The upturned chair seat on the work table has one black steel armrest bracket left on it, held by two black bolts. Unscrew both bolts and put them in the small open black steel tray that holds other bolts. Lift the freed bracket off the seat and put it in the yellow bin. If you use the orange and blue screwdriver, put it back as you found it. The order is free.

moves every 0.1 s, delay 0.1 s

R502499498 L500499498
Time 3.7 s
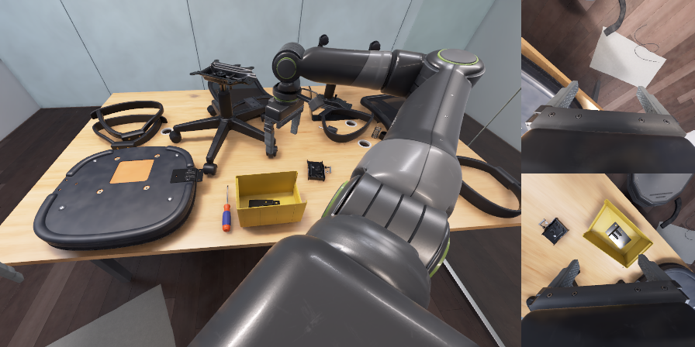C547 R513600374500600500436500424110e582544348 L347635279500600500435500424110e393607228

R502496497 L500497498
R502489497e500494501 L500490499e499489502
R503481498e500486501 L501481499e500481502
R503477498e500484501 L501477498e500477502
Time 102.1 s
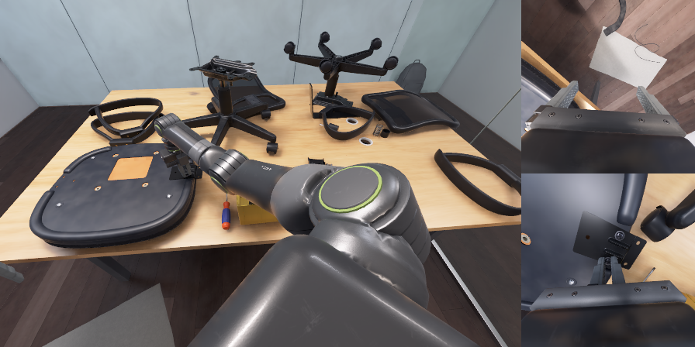C547 R427652390500600500582500557011e481597340 L348636279500600500435500424110e394607228

R502499498500500500500
hold
hold
R501498498500504500500
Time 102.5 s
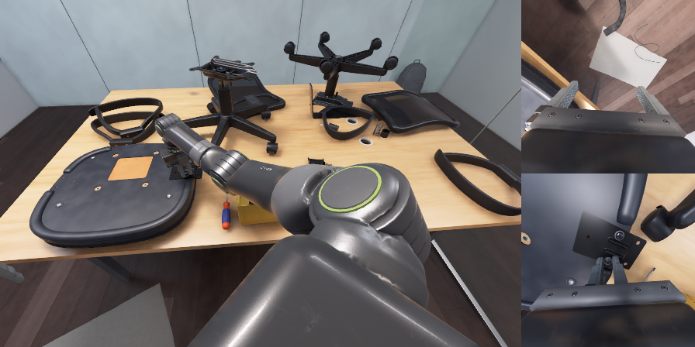C547 R427652390500600500582500557016e481597340 L348635279500600500435500424110e394607228

R501498498500525500500
R501498498500547500500
R501498499500556500500
R501498499500558500500
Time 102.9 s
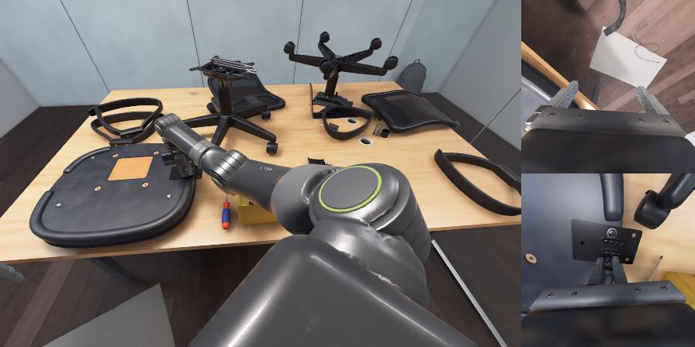C547 R427652390500600500599500513016e481597340 L348636279500600500435500424110e394607228

R501498498500559500500
R502499498500559500500
R502499498500559500500
R501499498500559500500
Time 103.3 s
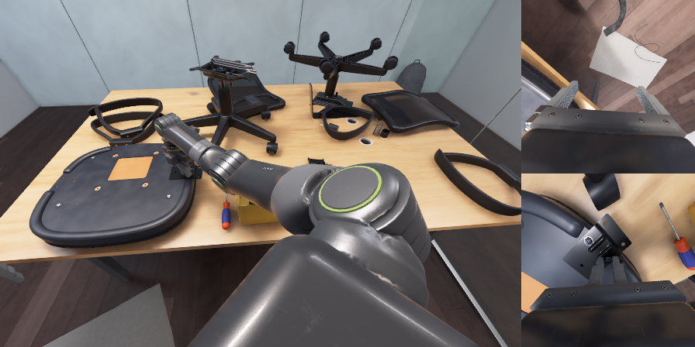C547 R427652390500600500572500431016e481597340 L348635279500600500435500424110e394607228

R501498498500559500500
R501498498500558500500
R502499499500558500500
R502499499500559500500
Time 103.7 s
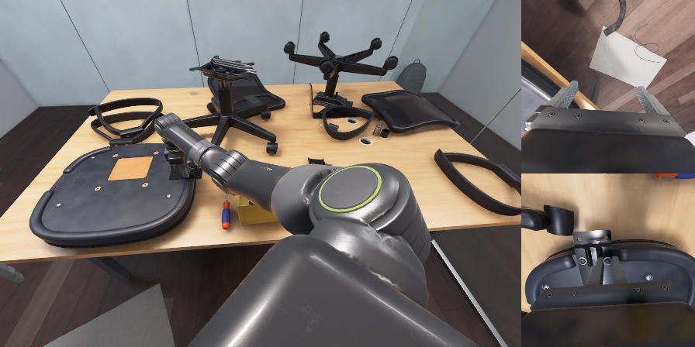C547 R426652390500600500491500400016e481597340 L348635279500600500435500424110e394607228

R501498498500559500500
R501498498500559500500
R501499498500559500500
R502499498500559500500
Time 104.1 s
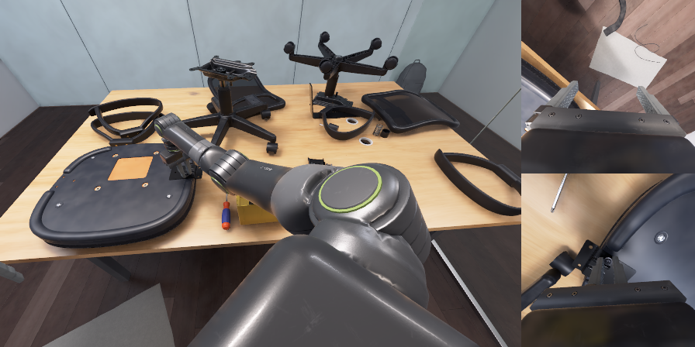C547 R426652390500600500417500445016e481597340 L348635279500600500435500424110e394607228

R502499498500559500500
R501499499500558500500
R501498499500558500500
R501498498500559501500
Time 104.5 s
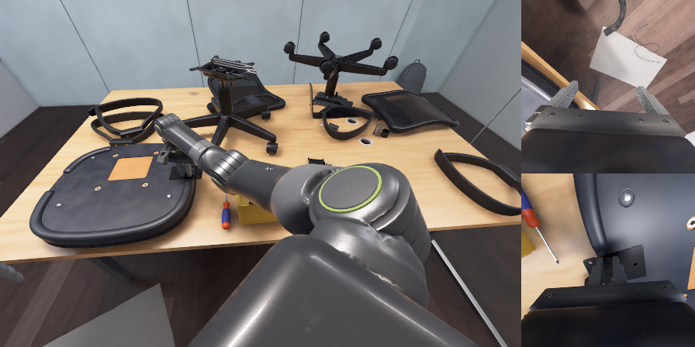C547 R426652390501600500409501541016e481596340 L348635279500600500435500424110e394607228

R502498498501559501500
R502499498500559500500
R501499498500559500500
R501499498500559500500
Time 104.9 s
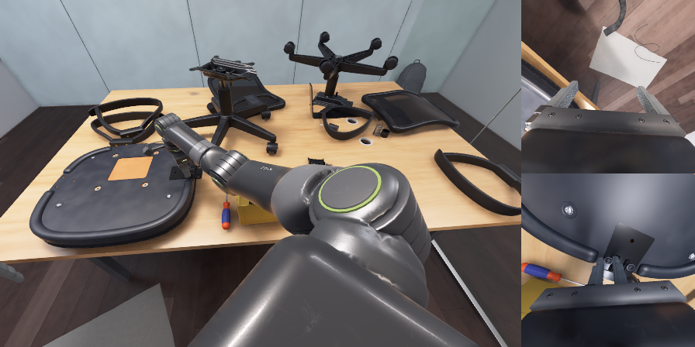C547 R426652390500600500465500594016e481597340 L348635279500600500435500424110e394607228

R501499498500558500500
R502500499500554500484
R502499499500534500500
R502499498500512500500
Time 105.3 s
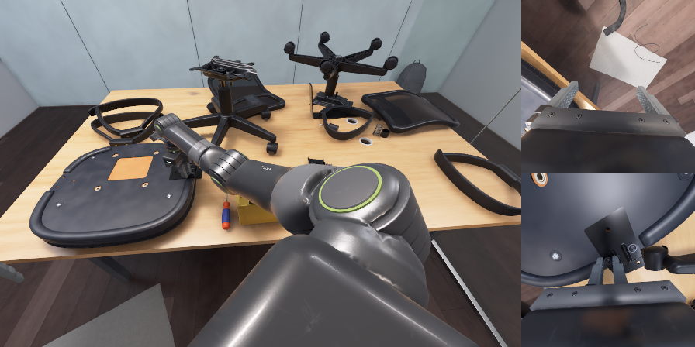C547 R426652390500600500544500590016e481597340 L348636279500600500435500424110e394607228

R501499498
hold
hold
hold
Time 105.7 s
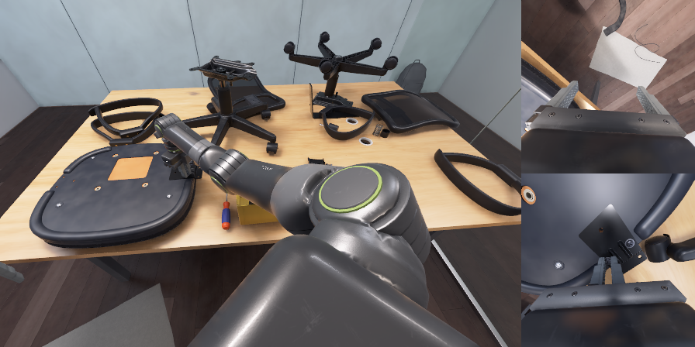C547 R426652390500600500548500588010e481597340 L348636279500600500435500424110e394607228

hold
R501499498500475500500
R501499498500451500500
R501499498500442501500
R501499498500441501500
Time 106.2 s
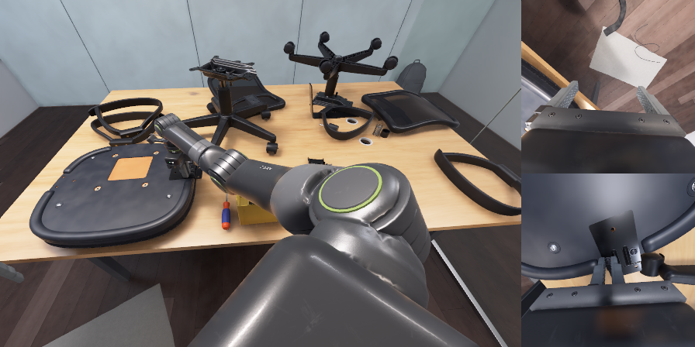C547 R426652390500600500491500600010e481597340 L348635279500600500435500424110e394607228

R501499498500441500500
R501499498500441500500
R501499497500441500500
R501499497500442500500
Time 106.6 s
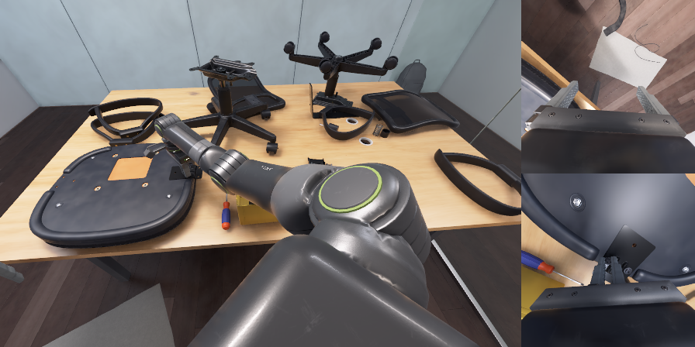C547 R426652390500600500416500555010e481597340 L348635279500600500435500424110e394607228

R501499497500442500500
R502499497500441500500
R502499497500441500500
R502499497500441500500
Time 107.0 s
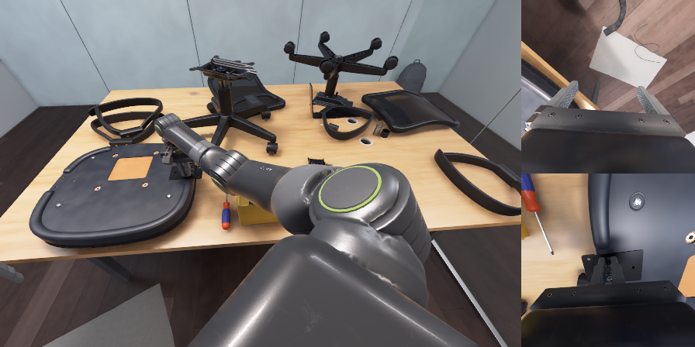C547 R426652390500600501405500469010e481597339 L348636279500600500435500424110e394607228

R502499497500441499500
R502499497500441499500
R502499497499441500500
R502499497499442500500
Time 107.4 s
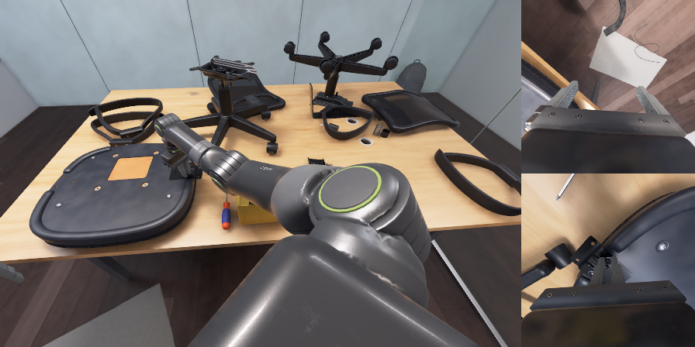C547 R426652390499600500465500406010e481597340 L348635279500600500435500424110e394607228

R502499497500442499500
R502499498500441499500
R502499498500441500500
R502499498500441500500
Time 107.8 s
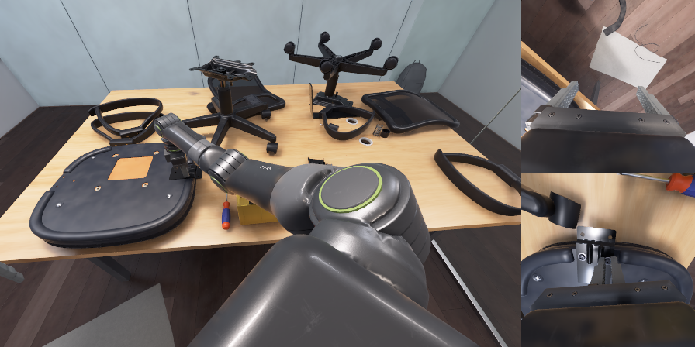C547 R426652390500600500551500414010e481597340 L348636279500600500435500424110e394607228

R502499498500441500500
R502499498500441500500
R502499498500441500500
R502499499500441500510
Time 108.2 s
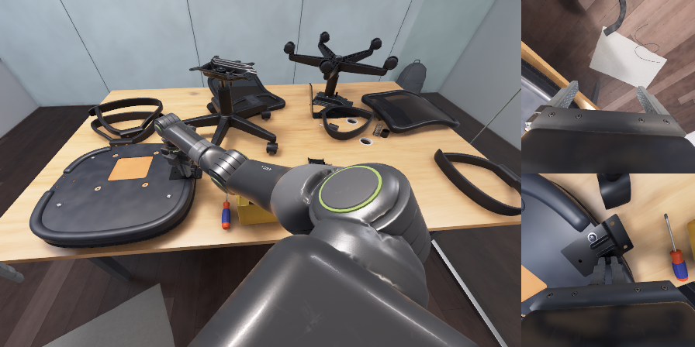C547 R426652390500600500599500486010e481597340 L348635279500600500435500424110e394607228

R502499499500441500505
R502499499500446500500
R501499499500466500500
R501499498
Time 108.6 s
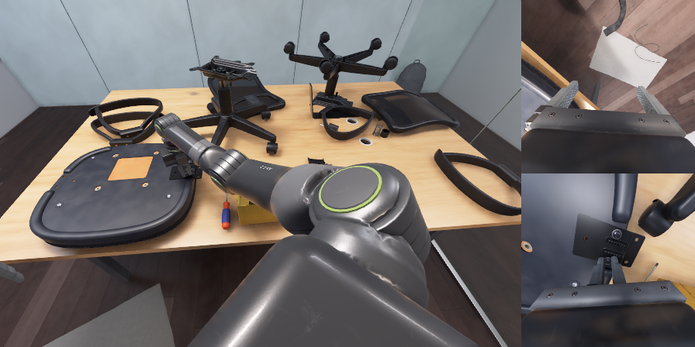C547 R426652390500600500583500556015e481596340 L348635279500600500435500424110e394607228

hold
hold
hold
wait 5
R501499498500524500500
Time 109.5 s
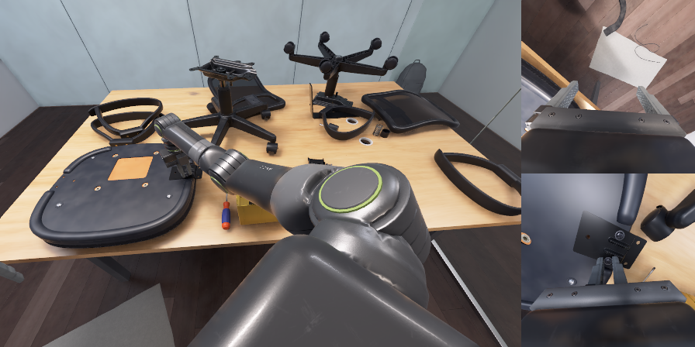C547 R426652390500600500582500557015e481597340 L348635279500600500435500424110e394607228

R501498498500549500500
R501498498501558500500
R502498499501559500500
R502499498500559501500
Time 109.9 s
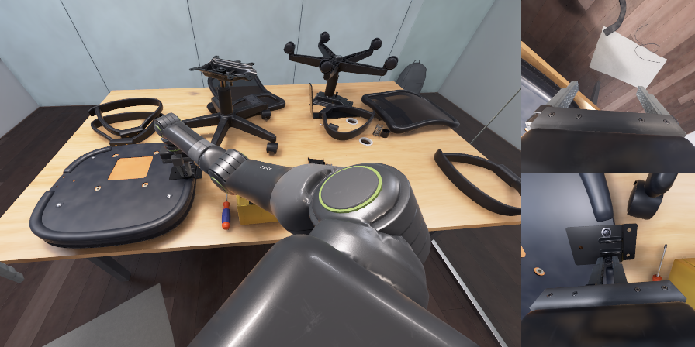C547 R426652389500600500600500491015e481597340 L348636279500600500435500424110e394607228

R502498499500559501500
R501499499500559500500
R501499498500559500500
R501498498500559500500
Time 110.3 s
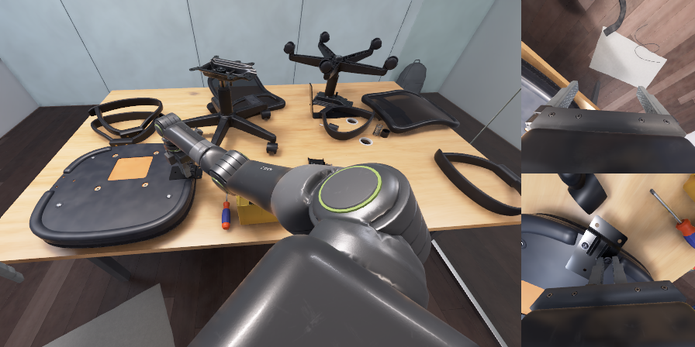C547 R426652390500600500555500416015e481597340 L348635279500600500435500424110e394607228

R502498498500558500500
R501498498500558500500
R501499498500559500500
R501499498500559500500
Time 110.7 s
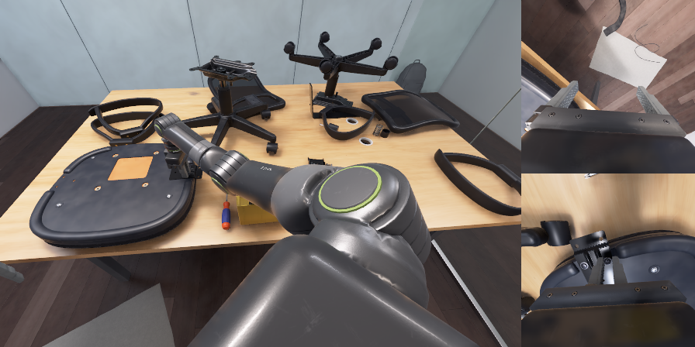C547 R426652390500600500469500405015e481597340 L348635279500600500435500424110e394607228

R502499498500559500500
R502498499500559501500
R502498499500559501500
R501499498500559500500
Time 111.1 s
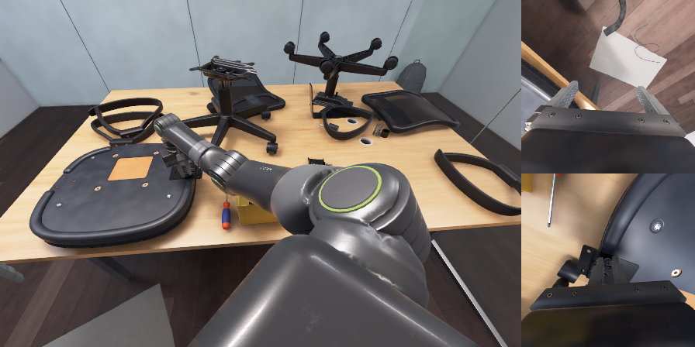C547 R426652390500600500406500465015e481597340 L348636279500600500435500424110e394607228

R501499498500558500500
R501499498500558500500
R502499499500559500500
R501498499500559501500
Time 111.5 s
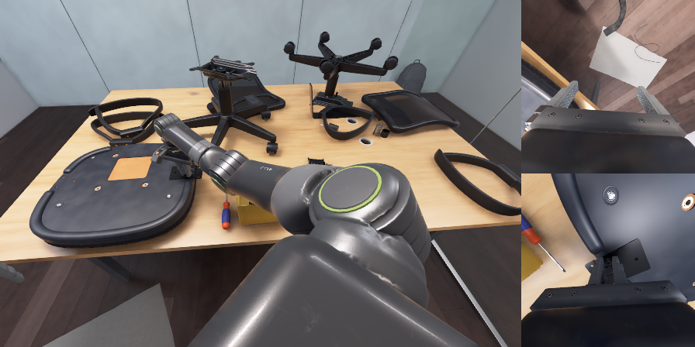C547 R426652390500600500414500551015e481597340 L348636279500600500435500424110e394607228

R501498498500559501500
R502499498500559500500
R502499498500558500500
R501499498500559500500
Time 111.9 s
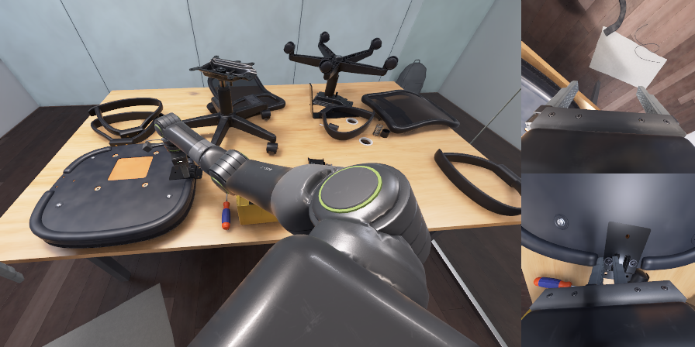C547 R426652390500600500486500599015e481597340 L348635279500600500435500424110e394607228

R501500498500555500485
R501500498500534500500
hold
hold
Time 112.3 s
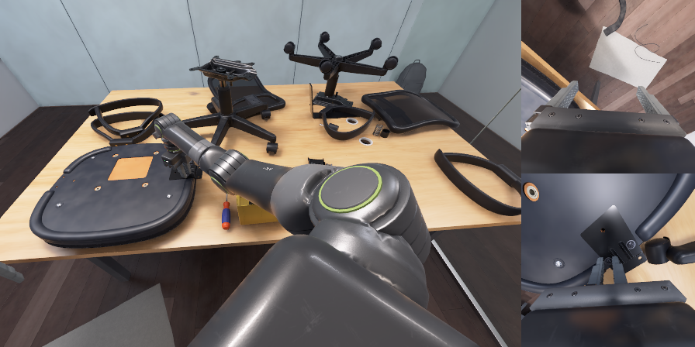C547 R426652390500600500548500588012e481597340 L348635279500600500435500424110e394607228

R501500497500500500500
hold
hold
hold
